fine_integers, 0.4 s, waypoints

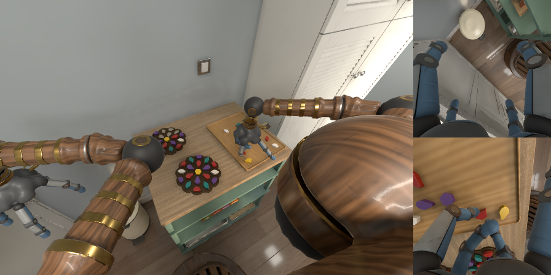R 463 -502 39, -1 0 -100, -51 86 0, 25, tips 0 -22 179, 153 0 151, 0 22 179, 25 0 129. L 604 328 120, 0 0 -100, 0 -100 0, 195, tips 0 110 179, 110 0 179, 0 -110 179, -110 0 179. Base. Head -32 46. Camera 104 -46 708, 59 -37 -72, -53 -85 0
46291,-50246,3891,8283,-30240,-16,2530,0,-2249,17902,15259,2,15096,2,2241,17876,2498,1,12919,60404,32828,11952,-31394,4,30,19540,0,10970,17885,10981,2,17880,0,-10981,17880,-10984,0,17878,0,0,0,-5575,8021

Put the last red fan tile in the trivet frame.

46242,-50209,2706,8274,-30245,0,2517,0,-2244,17905,15376,2,14995,2,2205,17875,2495,1,12595,60410,32819,11952,-31396,4,33,19540,0,10970,17885,10981,2,17879,0,-10982,17880,-10984,0,17878,-3,-3,1,-5579,8021
